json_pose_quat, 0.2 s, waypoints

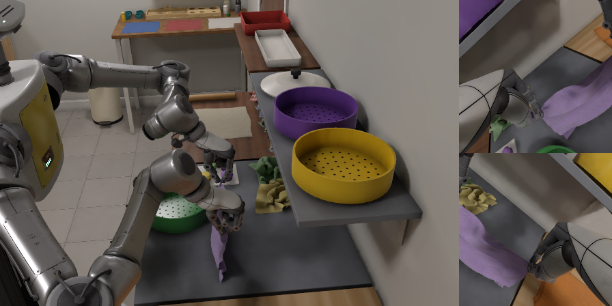R 568 -215 182, 0 0 -100, 100 9 0, 0, tips 17 42 133, 18 57 134, 7 49 68, -12 47 60. L 568 2 181, 0 0 -100, -100 9 0, 0, tips 17 -44 133, 18 -59 135, 7 -49 68, -11 -46 60. Base. Camera 524 -1027 919, 6 84 -54, 100 -9 -3
{"right": {"position": [0.568, -0.215, 0.182], "rotation": [0.002, -0.676, -0.737, -0.001], "gripper": 0.000, "thumb": [0.017, 0.042, 0.133], "index": [0.018, 0.057, 0.134], "middle": [0.007, 0.049, 0.068], "ring": [-0.012, 0.047, 0.060]}, "left": {"position": [0.568, 0.002, 0.181], "rotation": [0.000, 0.675, -0.738, -0.003], "gripper": 0.000, "thumb": [0.017, -0.044, 0.133], "index": [0.018, -0.059, 0.135], "middle": [0.007, -0.049, 0.068], "ring": [-0.011, -0.046, 0.060]}, "base": [0.000, 0.000, 0.000]}

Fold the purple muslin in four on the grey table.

{"right": {"position": [0.607, -0.214, 0.144], "rotation": [0.001, -0.676, -0.737, -0.002], "thumb": [0.018, 0.052, 0.129], "index": [0.020, 0.047, 0.130], "middle": [0.007, 0.048, 0.068]}, "left": {"position": [0.607, 0.002, 0.144], "rotation": [0.000, 0.675, -0.738, -0.002], "gripper": 0.001, "thumb": [0.019, -0.055, 0.129], "index": [0.020, -0.048, 0.130], "middle": [0.007, -0.048, 0.068]}, "base": [0.001, 0.000, 0.000]}
